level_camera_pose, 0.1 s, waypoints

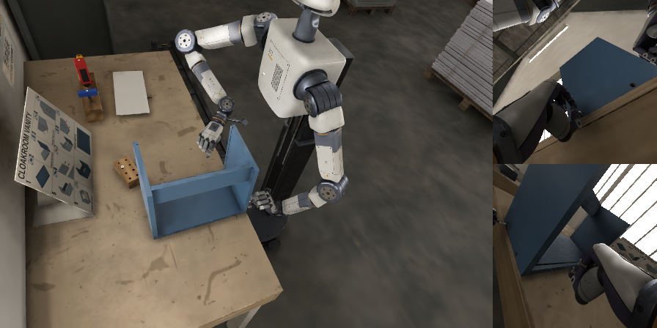R -3 973 837, -18 88 -43, -34 -47 -82, 0, tips 21 44 80, 17 46 124, 6 44 74, -10 40 66, -22 39 60. L 175 1026 656, -92 -12 -37, -11 99 -4, 0, tips 17 -37 106, 19 -54 108, 6 -44 67, -10 -42 60, -21 -41 54. Base. Camera 1888, 13 76 63, 99 -16 0
R499743459482588457466453418000t500500500i500500500m500500500r500500500l500500500 L544757414408488463489599496000t500500500i500500500m500500500r500500500l500500500 B500500500

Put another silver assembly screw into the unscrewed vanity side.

R499743459483588456466453419000i499503501m500500501 L543757414t500498499i501502499
